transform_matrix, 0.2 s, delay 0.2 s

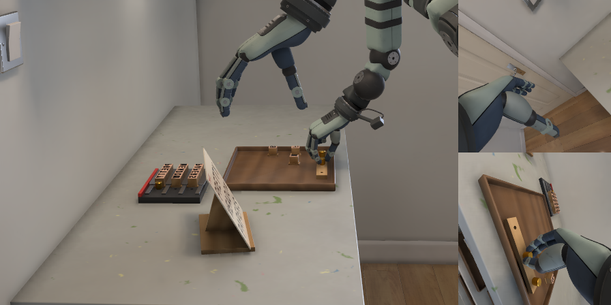R 292 -515 32, 2 -27 -96, 100 8 0, 8, tips 13 29 104, 20 50 105, 5 49 106, -8 34 50. L 520 212 329, 0 0 -100, -100 0 0, 81, tips 13 10 103, 18 -89 104, 3 -89 105, -11 -90 102. Base. Camera 642 1163 540, -8 -96 -28, -100 9 -4
right matrix: -0.072 0.997 0.022 0.292 0.960 0.076 -0.268 -0.515 -0.269 0.002 -0.963 0.032; gripper: 0.008; thumb: 0.013 0.029 0.104; index: 0.020 0.050 0.105; middle: 0.005 0.049 0.106; ring: -0.008 0.034 0.050
left matrix: 0.000 -1.000 -0.002 0.520 -1.000 0.000 0.001 0.212 -0.001 0.002 -1.000 0.329; gripper: 0.081; thumb: 0.013 0.010 0.103; index: 0.018 -0.089 0.104; middle: 0.003 -0.089 0.105; ring: -0.011 -0.090 0.102
base: 0.000 0.000 0.000

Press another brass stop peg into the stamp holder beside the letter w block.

right matrix: -0.072 0.997 0.022 0.293 0.960 0.076 -0.268 -0.514 -0.269 0.002 -0.963 0.034; gripper: 0.000; thumb: 0.013 0.039 0.101; index: 0.019 0.046 0.104; middle: 0.005 0.043 0.103; ring: -0.008 0.035 0.048
left matrix: 0.000 -1.000 -0.002 0.520 -1.000 0.000 0.000 0.212 0.000 0.002 -1.000 0.329
